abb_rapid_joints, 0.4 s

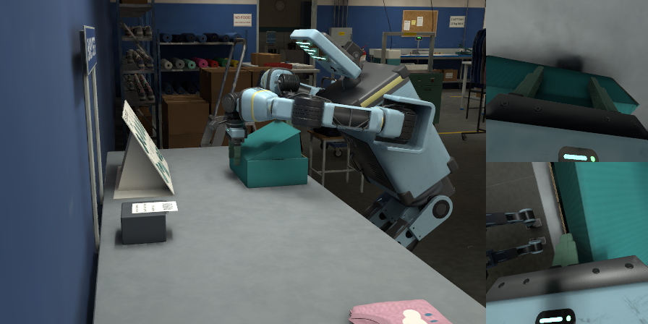R joints 139 38 -84 132 102 -72 4, 369 -50 134, 9 37 -92, 99 1 10, 0. L joints 133 8 -95 68 -78 86 60, 594 4 69, 1 -7 -100, 2 -100 7, 80. Torso joints 307. Base. Camera 965 1810 515, -21 -95 -24, -98 22 0
T_ROB_R: MoveAbsJ [139.4,38.4,-84.4,132.2,102.1,-71.5,4.4], vmax, fine, tool0;
T_ROB_R: g_MoveTo 0.0;
T_ROB_L: MoveAbsJ [132.9,7.8,-95.2,67.6,-78.4,86.3,60.3], vmax, fine, tool0;
T_ROB_L: g_MoveTo 79.9;
Set_torso [306.8];
Set_base [0.0,0.0,0.0];

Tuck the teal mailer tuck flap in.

T_ROB_R: MoveAbsJ [138.5,38.5,-85.4,134.1,98.9,-70.6,5.9], vmax, fine, tool0;
T_ROB_R: g_MoveTo 0.2;
T_ROB_L: MoveAbsJ [132.9,7.8,-95.2,67.7,-78.4,86.4,60.1], vmax, fine, tool0;
T_ROB_L: g_MoveTo 80.0;
Set_base [0.1,0.0,0.0];
